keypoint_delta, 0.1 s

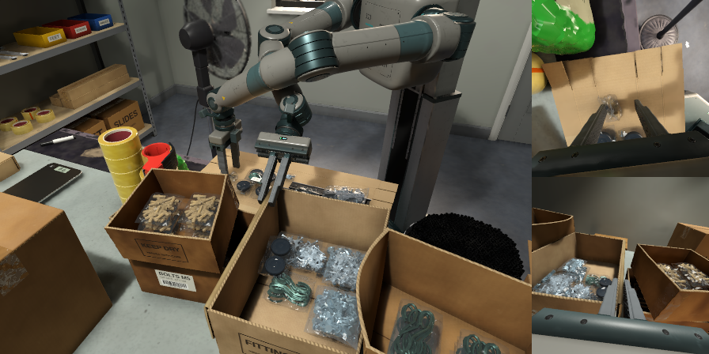R -23 508 614, -31 42 -85, -94 0 34, 14. L -154 682 985, 0 100 0, 42 0 91, 65. Camera 714, -3 59 81, 100 5 0

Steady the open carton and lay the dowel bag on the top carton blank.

R499500500496501502504501499 L500491500502500504499500495
